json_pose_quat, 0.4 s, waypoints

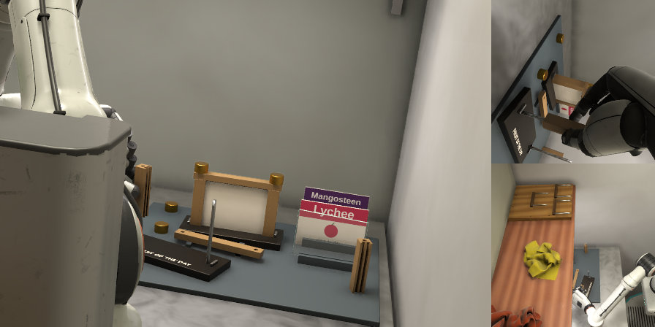R 591 86 125, -24 -86 -46, 96 -27 1, 0, tips 21 64 177, 22 101 177, 9 64 89, -14 61 80, -32 59 72. Base. Camera -702 -247 563, 96 11 -27, 14 -98 12
{"arm": {"position": [0.591, 0.086, 0.125], "rotation": [0.317, 0.681, 0.515, -0.413], "gripper": 0.000, "thumb": [0.021, 0.064, 0.177], "index": [0.022, 0.101, 0.177], "middle": [0.009, 0.064, 0.089], "ring": [-0.014, 0.061, 0.080], "little": [-0.032, 0.059, 0.072]}, "base": [0.000, 0.000, 0.000]}

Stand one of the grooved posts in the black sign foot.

{"arm": {"position": [0.592, 0.086, 0.086], "rotation": [0.317, 0.681, 0.519, -0.409], "thumb": [0.022, 0.069, 0.175], "index": [0.023, 0.097, 0.177], "middle": [0.009, 0.063, 0.091], "ring": [-0.014, 0.060, 0.081], "little": [-0.031, 0.059, 0.074]}}
